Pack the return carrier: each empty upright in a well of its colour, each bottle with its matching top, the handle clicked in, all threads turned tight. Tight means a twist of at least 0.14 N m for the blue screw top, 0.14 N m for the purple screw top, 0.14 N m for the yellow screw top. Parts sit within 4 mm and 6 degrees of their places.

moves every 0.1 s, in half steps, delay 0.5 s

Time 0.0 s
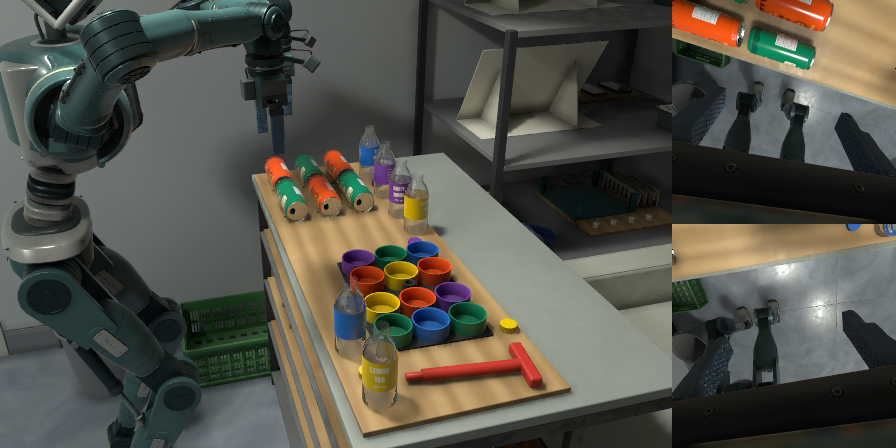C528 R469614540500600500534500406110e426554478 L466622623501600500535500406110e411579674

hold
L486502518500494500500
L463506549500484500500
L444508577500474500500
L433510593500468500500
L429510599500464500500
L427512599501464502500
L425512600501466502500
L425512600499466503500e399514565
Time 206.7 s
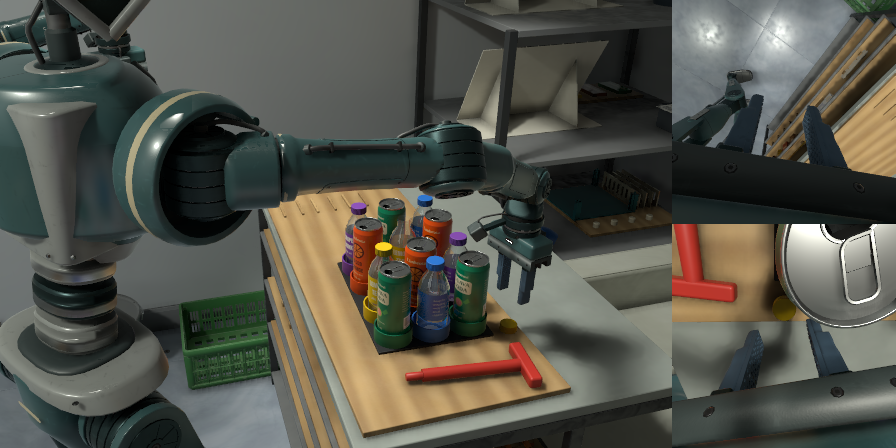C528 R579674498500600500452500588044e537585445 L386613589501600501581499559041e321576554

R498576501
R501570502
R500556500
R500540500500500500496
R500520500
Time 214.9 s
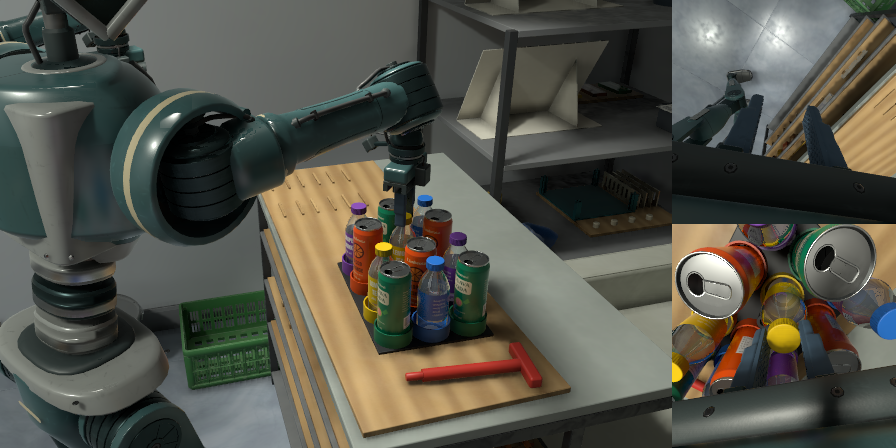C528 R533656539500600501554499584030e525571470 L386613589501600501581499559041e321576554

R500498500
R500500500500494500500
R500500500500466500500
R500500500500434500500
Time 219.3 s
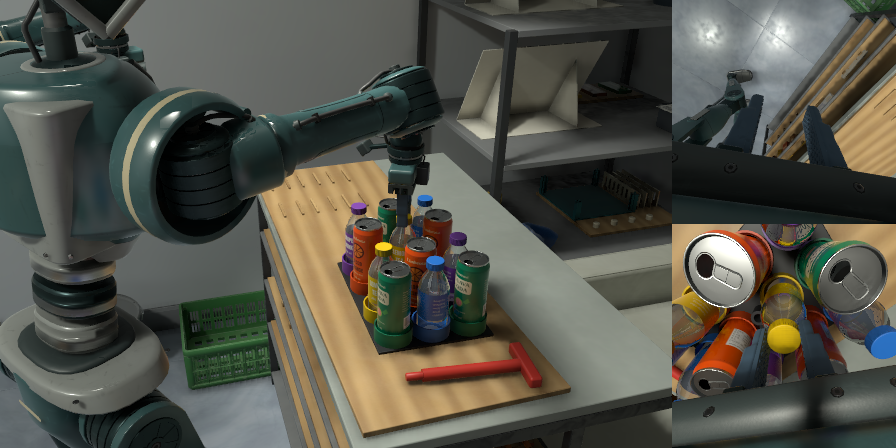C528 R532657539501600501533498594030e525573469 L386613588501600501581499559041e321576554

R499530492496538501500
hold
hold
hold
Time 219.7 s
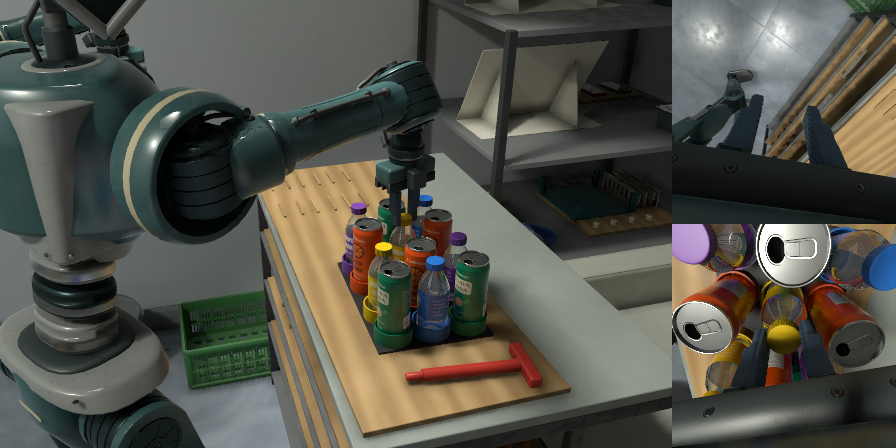C528 R533657539501600502586499551030e525571470 L386613588501600501581499559041e321576554

R499516496
R497506497496502501511
R497504497
R497502499
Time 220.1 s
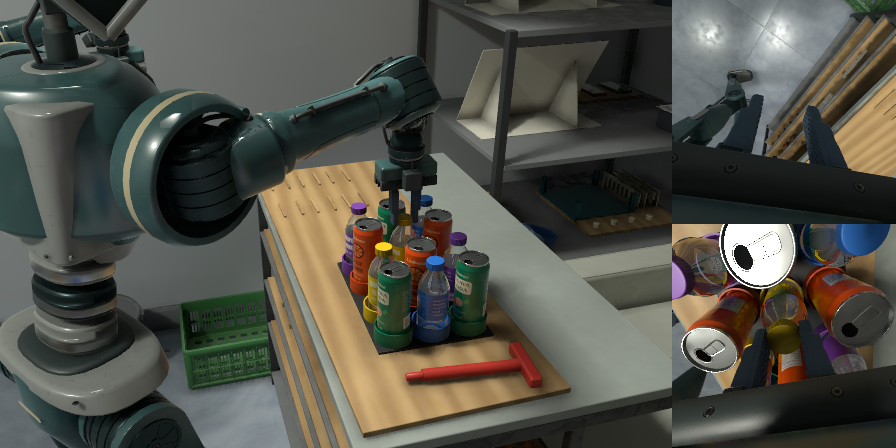C528 R533657539501600502597499525030e524570470 L386613588501600501581499559041e321576554

hold
R500494500
R505464492503496501500
R514434480503488501500
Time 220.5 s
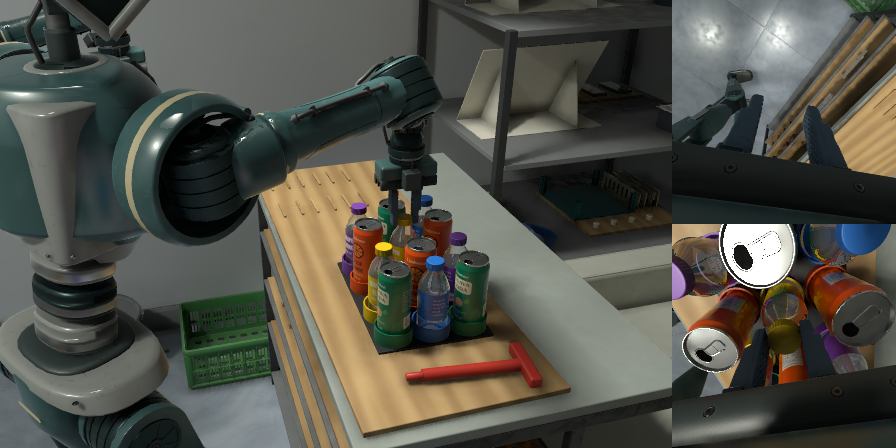C528 R532657538500600500597500524036e524570470 L386613589500600501581499559041e321576554

R531434452505470502500
R544456425508452503500
R557478405508440505500
R563492396509434507500
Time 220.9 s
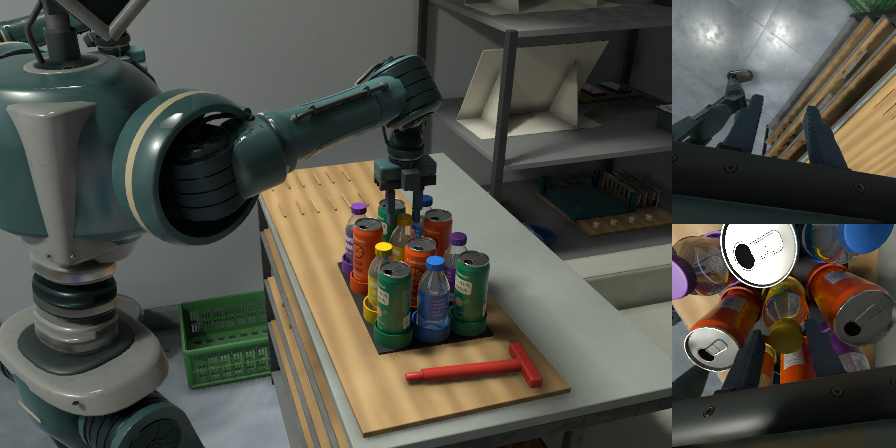C528 R532656538500600500597500524041e524570471 L386613589501600501581499559041e321576554

R565502391509432507500
R564502389508432510500
R562506390506432510500
R562510390506432510500e509520424
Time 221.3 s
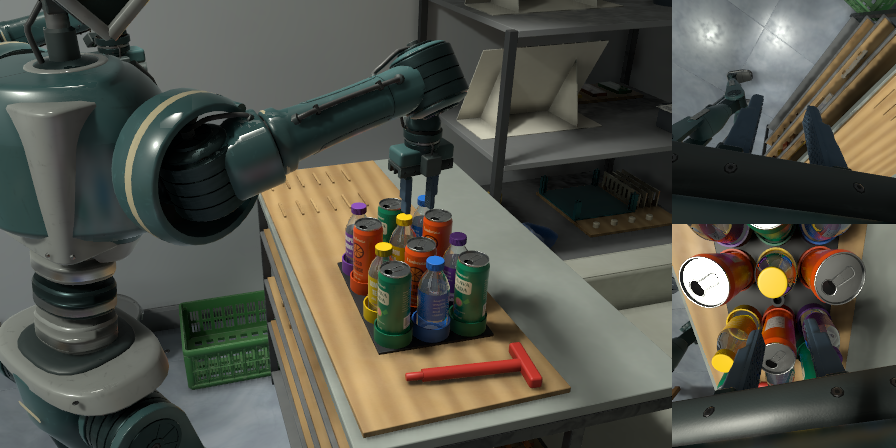C528 R539644527498600505588500548041e531562458 L386613589501600501581499559041e321576554

R558526396504434511500
R555544404504440509500
R545576422501452508500
R536600439500462506500
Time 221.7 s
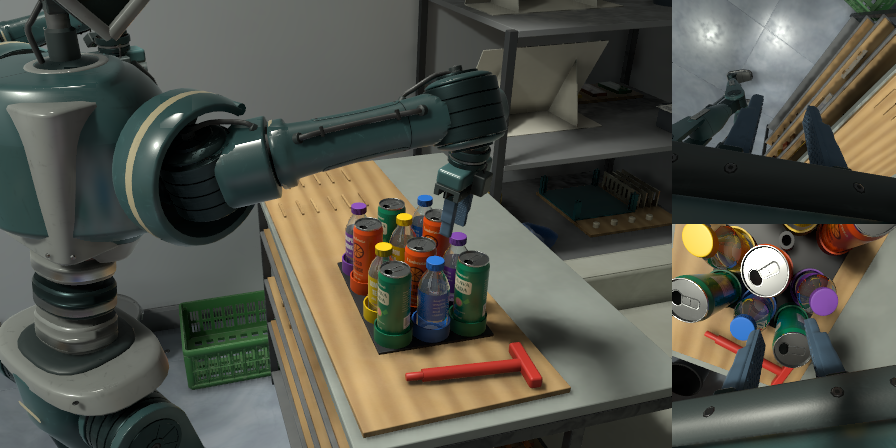C528 R553644504489599508556500583041e538565434 L386613589501600501581499559041e321576554

R528614450500468504500
R525612454500470504500
R522596462501476502500
R516574470501482502500
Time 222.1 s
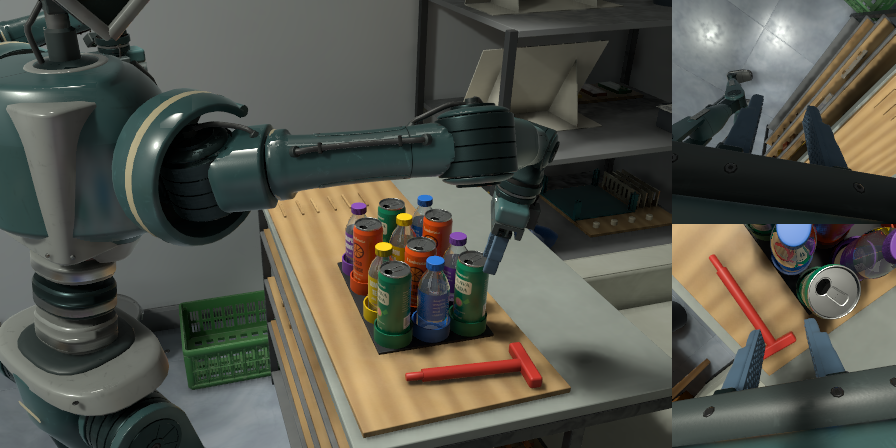C528 R565651482479598504515500599041e540570421 L386613589501600501581499559041e321576554

R511542483500490500500
hold
hold
R500500500
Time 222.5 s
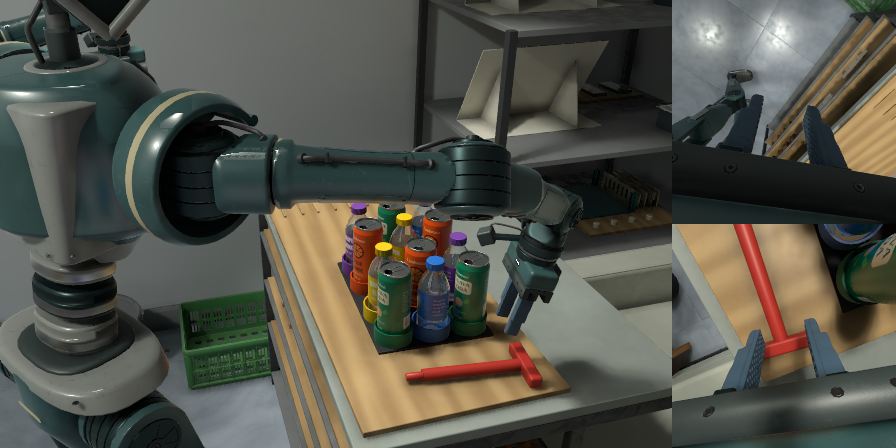C528 R571674471475597497492501600041e540582424 L386613589501600501581499559041e321576554

R500504500
R500526500
R500548500500498500500
R500554500
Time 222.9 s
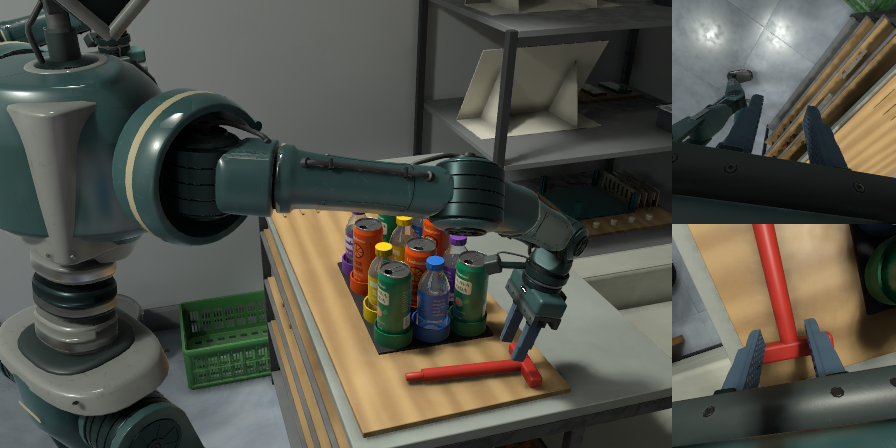C528 R572681468475597496486500599041e540588427 L386613589501600501581499559041e321576554

R500542500
R500522500
R500508500500500500460
hold
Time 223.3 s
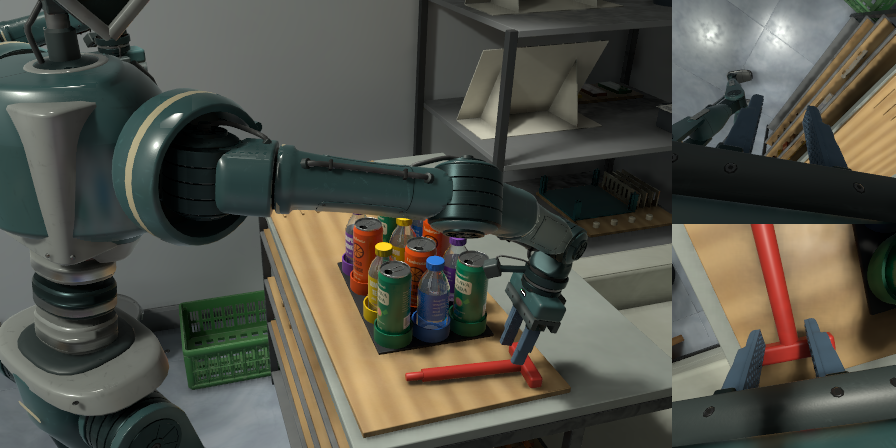C528 R572685468475597496486501599041e539590427 L386613589501600501581499559041e321576554

hold
hold
hold
hold
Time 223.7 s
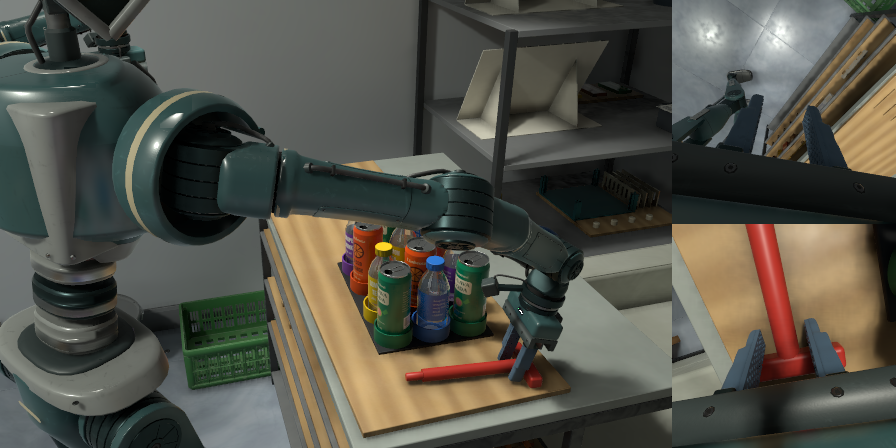C528 R572692468475597496485501599041e538596431 L386613589501600501581499559041e321576554

hold
hold
R499458503501498497500
R496416506502494493500
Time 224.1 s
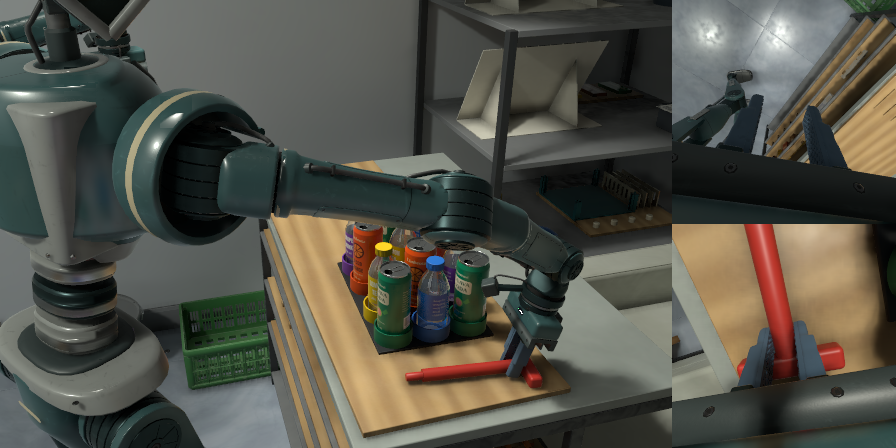C528 R572692468475597495485501599021e538596432 L386613589501600501581499559041e321576554

R491386516503486486500e515410449
R484382525505476479500e507418446
R483378533505470474500e498436441
R483376534509468473500e494446446
R480378538513466472500
R476382544516464470500
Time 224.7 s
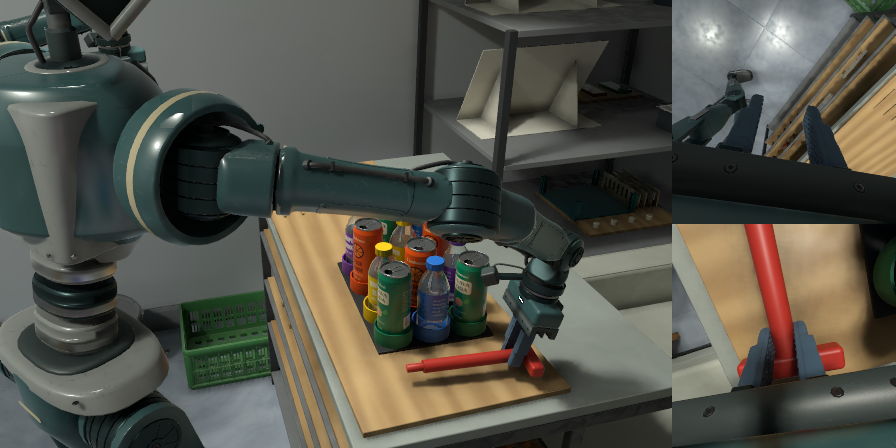C528 R572684469478597496483500599021e539589427 L386613589500600501581499559041e321576554

R474392553521458466500
R470404561524452463500
R468408566530448462500
R464406568534448465500
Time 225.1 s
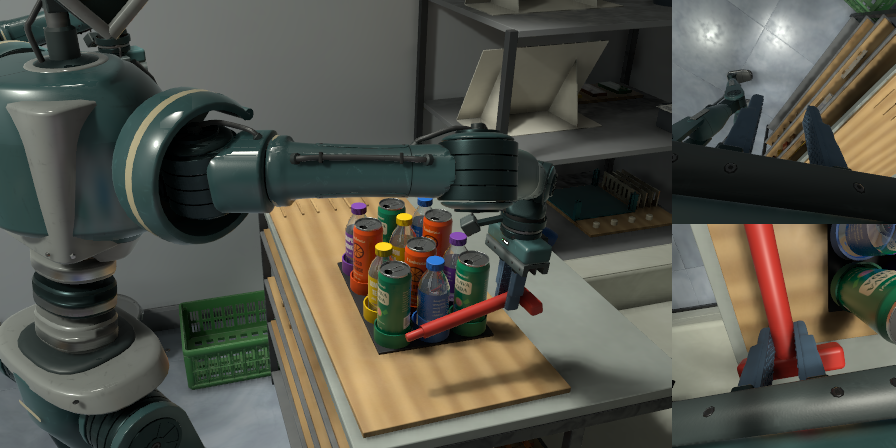C528 R569659475495600498464500593021e540575415 L386613589501600501581499559041e321576554

R462406567538450470500e489492466
R460404567541450473500
R458404568543448477500
R456408569544448481500
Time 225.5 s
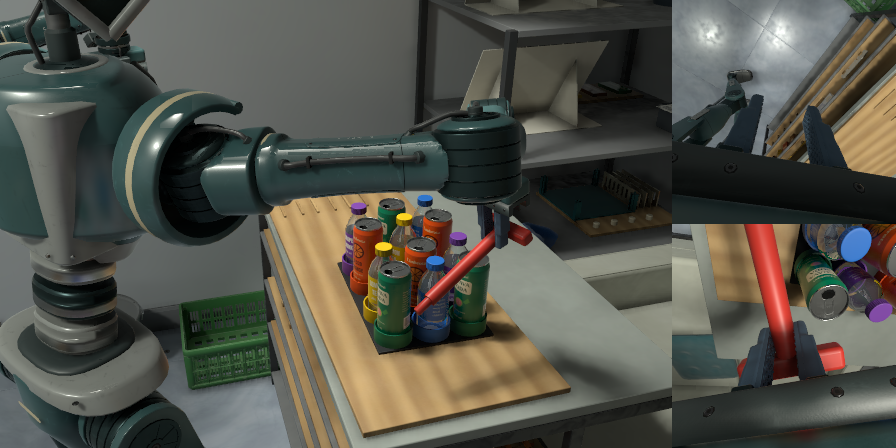C528 R564636486518597515438500578021e537568406 L386613589501600501581499559041e321576554

R453426568548448486500
R451448566548448490500
R452468559545452495500
R455482554542454499500
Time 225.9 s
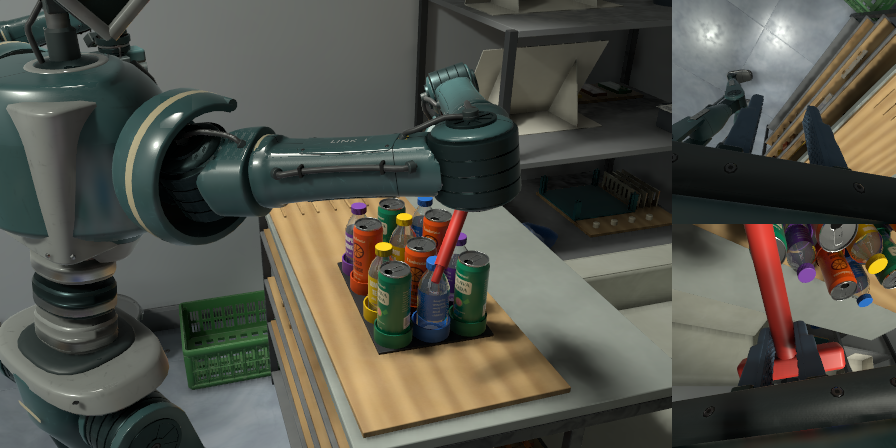C528 R556616501528583548414500550021e535566399 L386613589501600501581499559041e321576554

R458502546539458502500
R466522539533466502500
R475552529525476503500
R483588517516484502500
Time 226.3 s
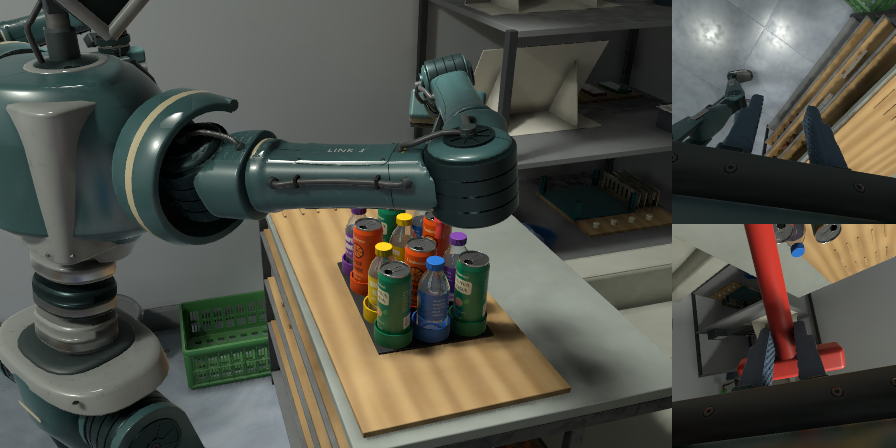C528 R546600515512559580401500515021e534569396 L386613589501600501581499559041e321576554

R491616510509490501500
R496628506506494500500
R497620503
R498598501503498501500
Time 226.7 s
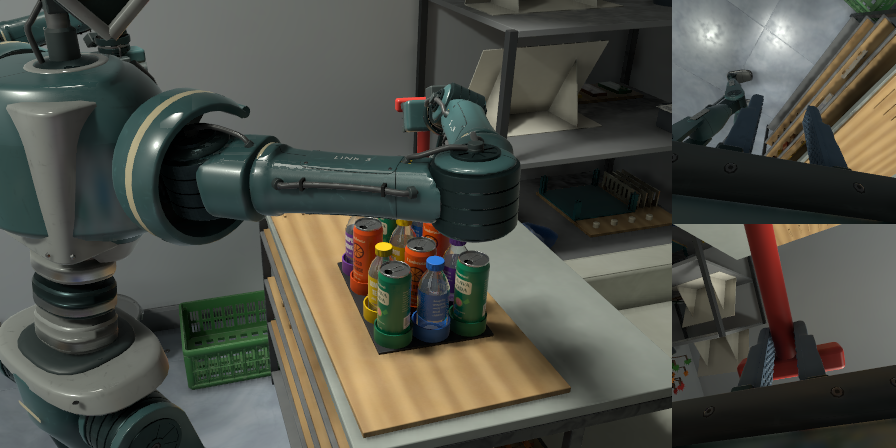C528 R538599525487535593401500486021e536575399 L386613589501600501581499559041e321576554

R497566499
R497532499
hold
R500500500
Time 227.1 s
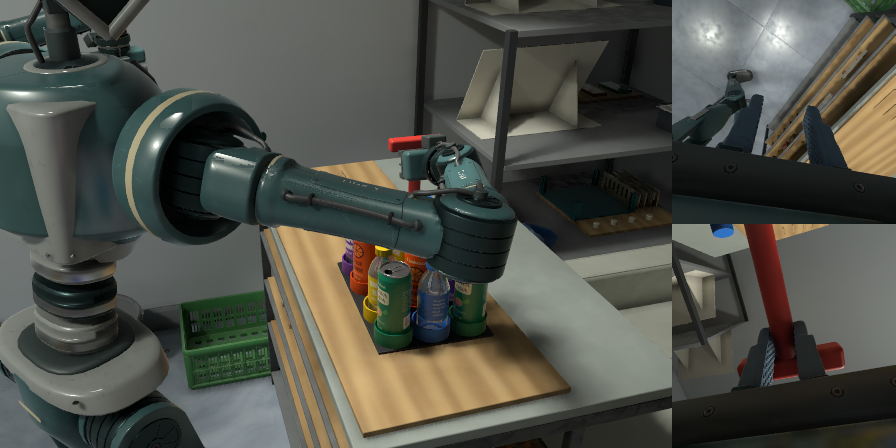C528 R536621527479527594402500479021e536591403 L386613589501600501581499559041e321576554

hold
R500506500
R500516500499500498500
R499524503
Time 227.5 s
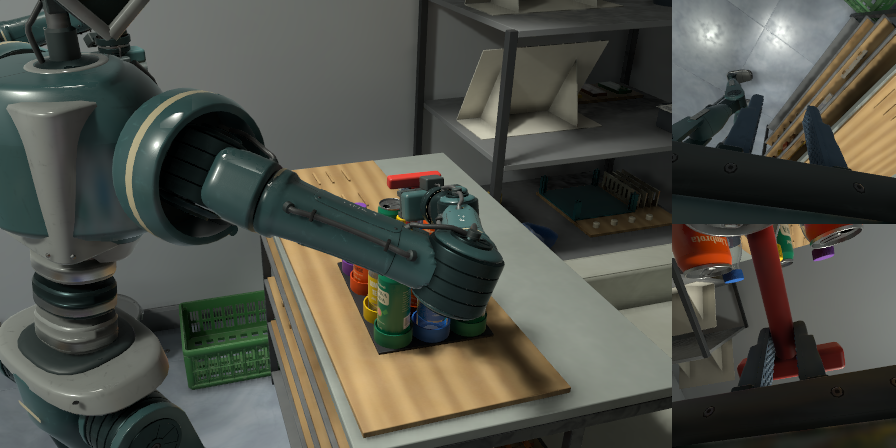C528 R535636527479526594403500478021e534602404 L386613589501600501581499559041e321576554

R499524503
R500518500
hold
hold
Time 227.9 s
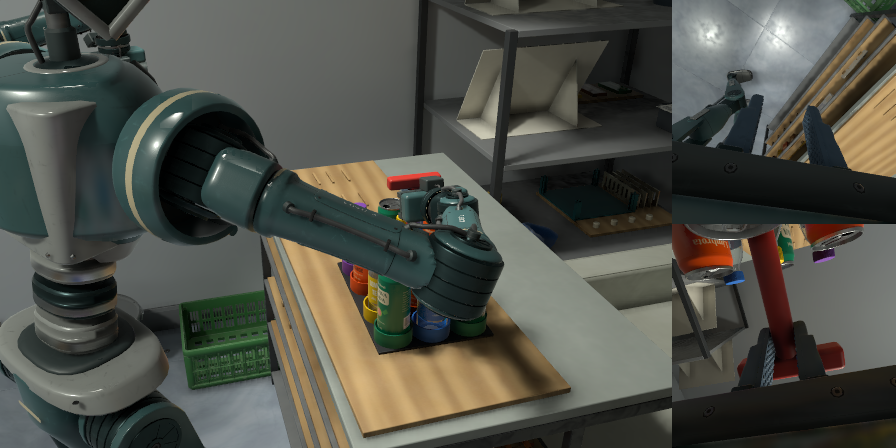C528 R535637527479527594403500478021e534602405 L386613589501600501581499559041e321576554

hold
R500512500
R500524500
R500530500
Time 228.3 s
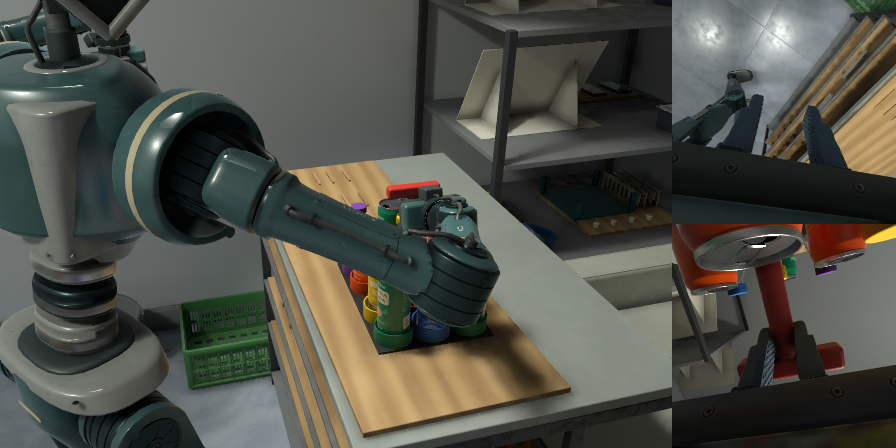C528 R535641527479527594403501478021e533605405 L386613589501600501581499559041e321576554

R500528500
R500524500
R500526500
R500534500
R500540500
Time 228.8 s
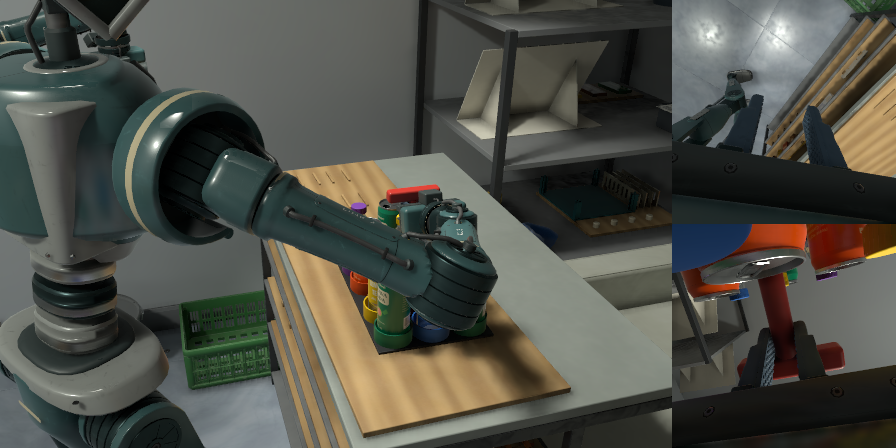C528 R535644527479527594403501478021e533606406 L386613589501600501581499559041e321576554

R502542499
R502544499
R502546499491502499500
hold
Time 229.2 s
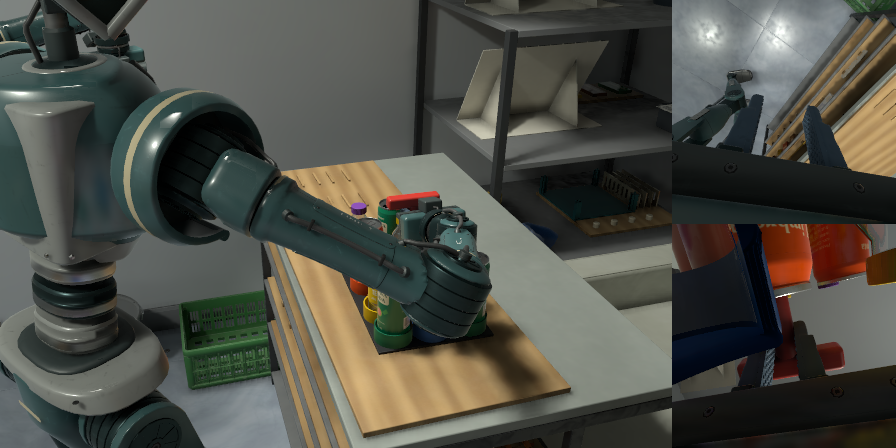C528 R535647527479526594403501478021e532609406 L386613588501600501581499559041e321576554

hold
R502534499
R502524499
R502516499
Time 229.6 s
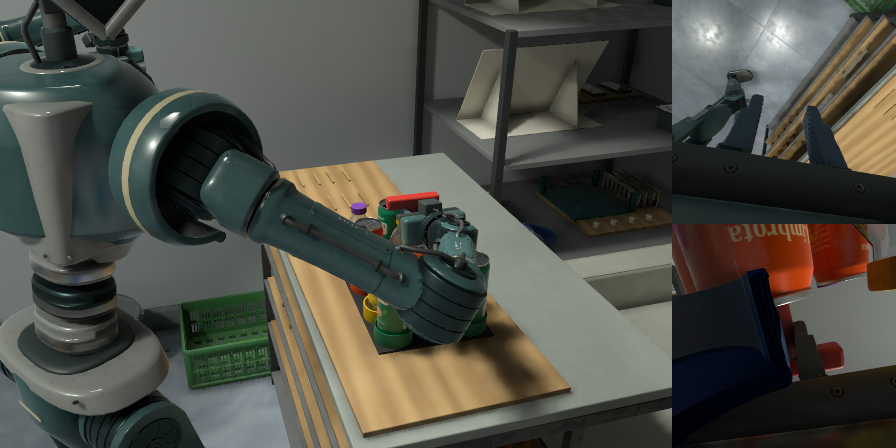C528 R535647527478524595403501477021e531611407 L386613588501600501581499559041e321576554

R502510499
R502504499
R502500499
R502496499
R502494499
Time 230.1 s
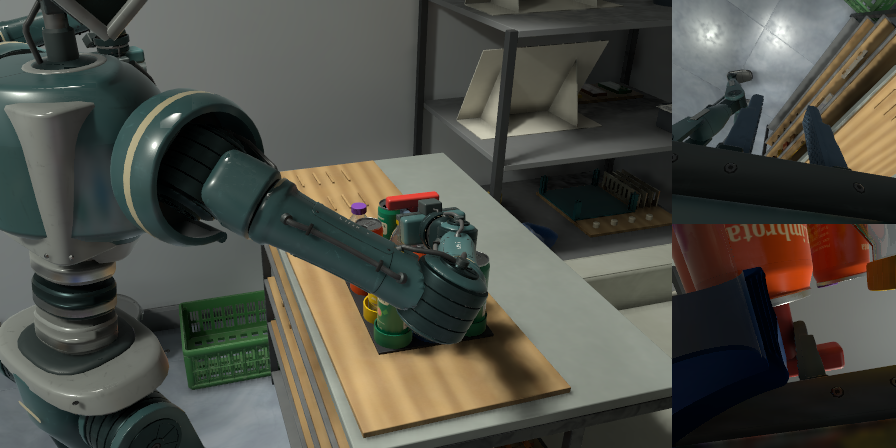C528 R535647527478524594403501477021e531611406 L386613588501600501581499559041e321576554

hold
hold
hold
R500500500
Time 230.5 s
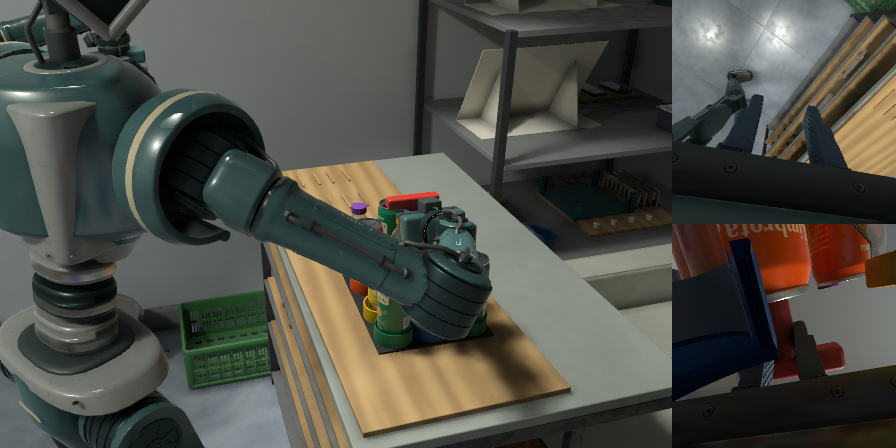C528 R535647527479527594403500478021e532609406 L386613589501600501581499559041e321576554

R500504500
hold
R500504500500500500515
hold
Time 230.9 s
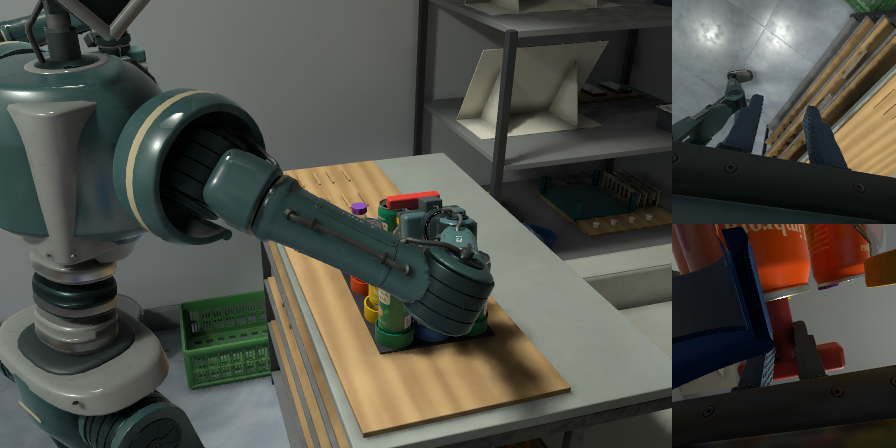C528 R535647527478528594403501477021e532608406 L386613589500600501581499559041e321576554

R498504501
hold
R500500496
R506486472
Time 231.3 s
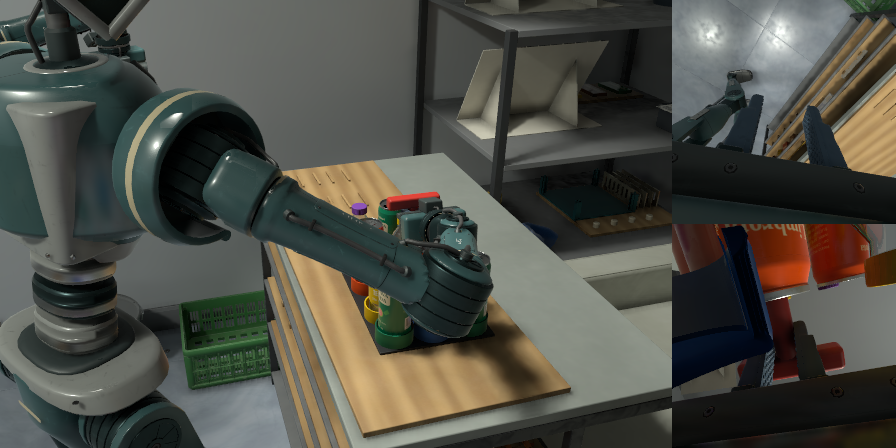C528 R535647527479527594403500478021e532609406 L386613589501600501581499559041e321576554

R513470446
R517452427
R519436422
R517420427
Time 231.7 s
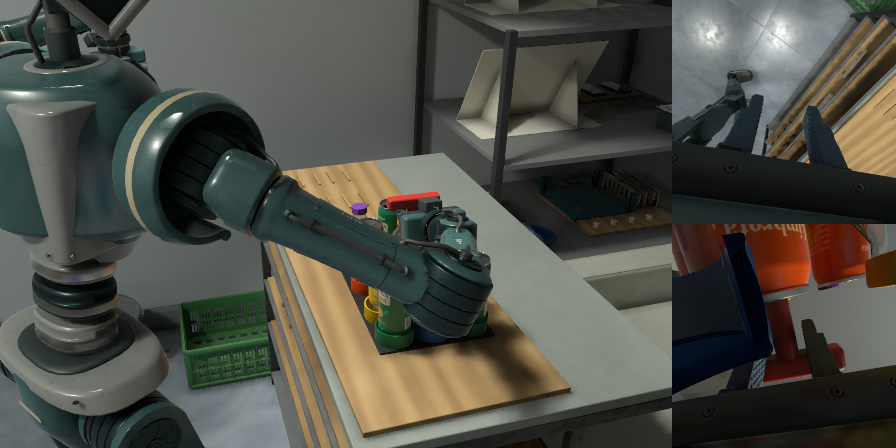C528 R535647527479527594403501478036e532609406 L386613589501600501581499559041e321576554

R515420434
R512428448
R509442462
R504466481
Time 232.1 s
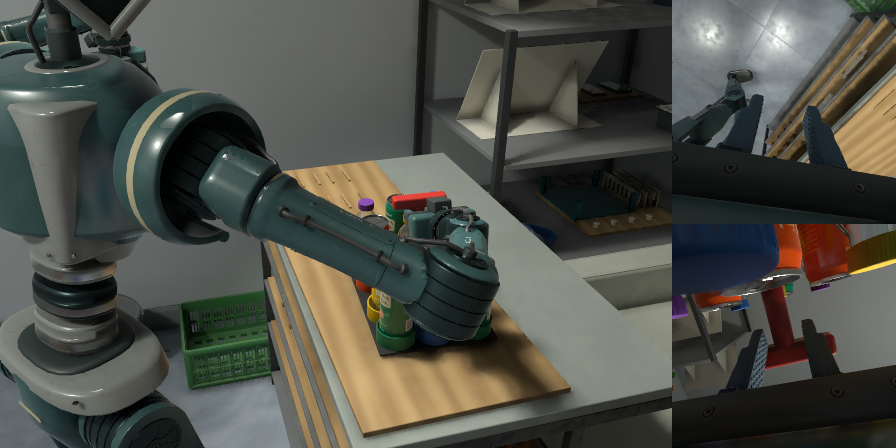C528 R538641516479528594402500478035e531603398 L386613589500600501581499559041e321576554

R500484496502500499500
R500496500
hold
hold
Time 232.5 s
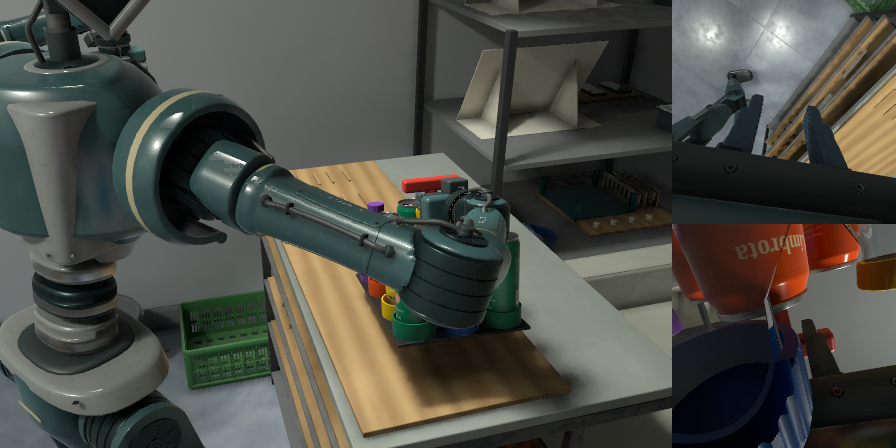C528 R541626503479528594402500478035e529590385 L386613589500600501581499559041e321576554

hold
R499498503
hold
R497498510
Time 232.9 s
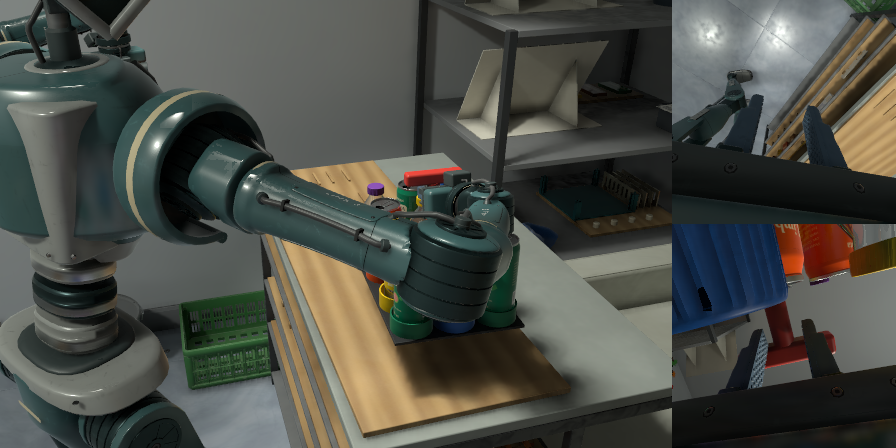C528 R541623502479528594403500478035e528587383 L386613589500600501581499559041e321576554

R495500515
R490504525
R489508532
R487512539
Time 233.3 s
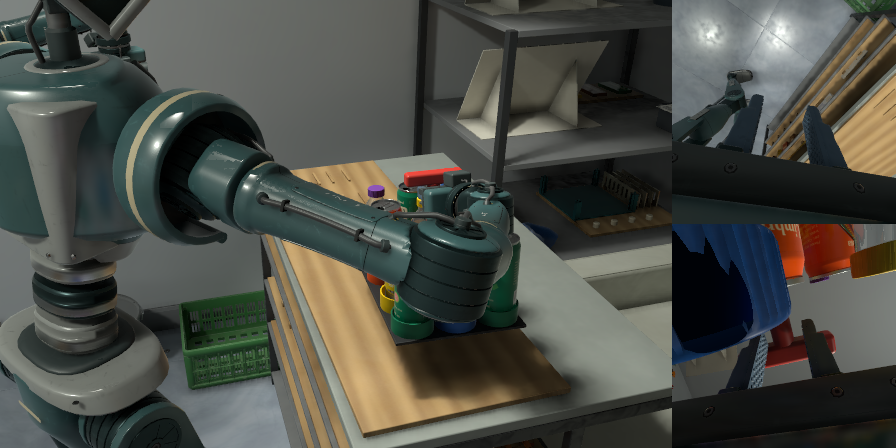C528 R541623502479528594403500478035e528587383 L386613589500600501581499559041e321576554

R486516542
R485518544e515520537
R485522544e513522538
R488524541
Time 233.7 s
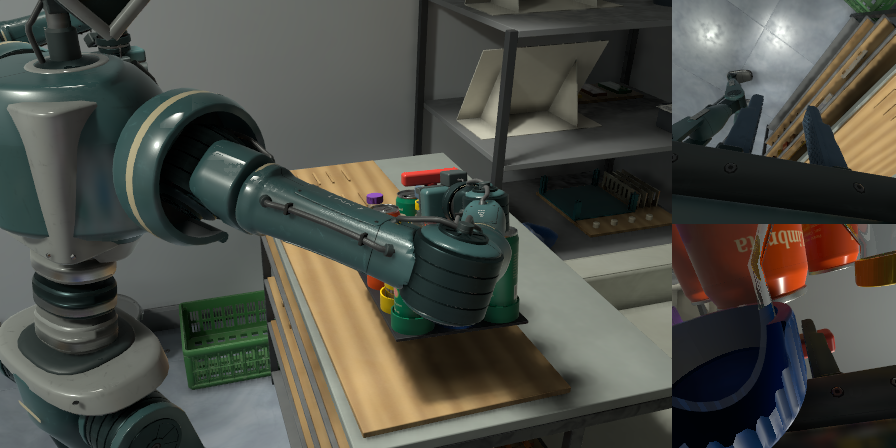C528 R540624506479528594403501478035e529589385 L386613589500600501581499559041e321576554

R488526535
R492528524
R492528518
R495528510
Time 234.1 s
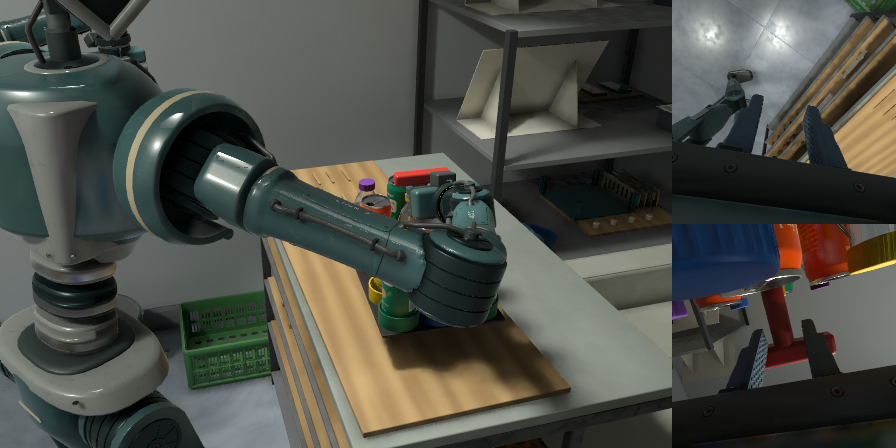C528 R537629515479528594403500478035e531595392 L386613589500600501581499559041e321576554

R498526505
R498526501
R498522501
R500518500
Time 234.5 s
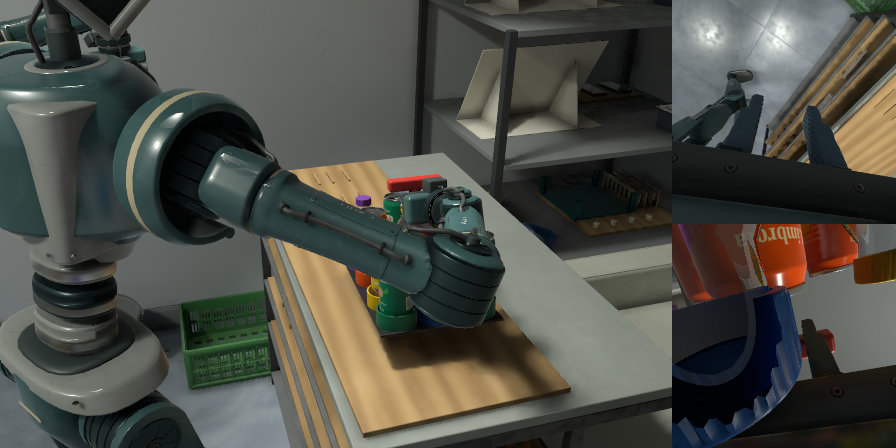C528 R536636521479528594403501478035e533600398 L386613589500600501581499559041e321576554

R499516498
R499512498
R497512499
R496512501
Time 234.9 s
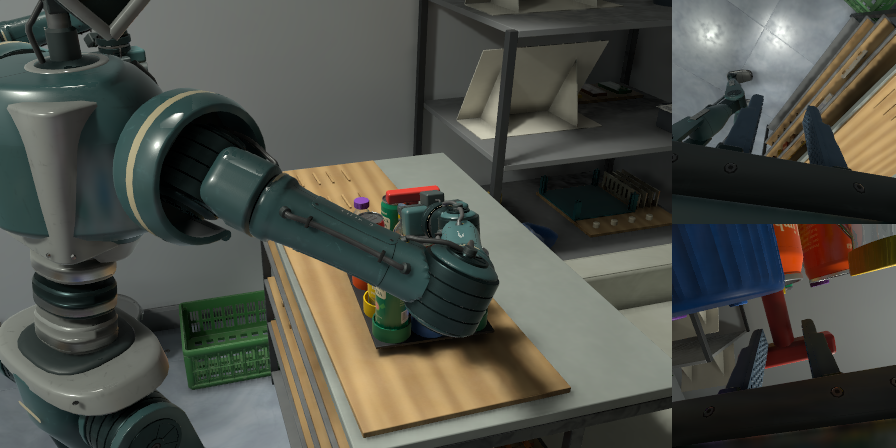C528 R535642523479528594403501478035e532604401 L386613589500600501581499559041e321576554

R498512501
hold
R499504498
hold
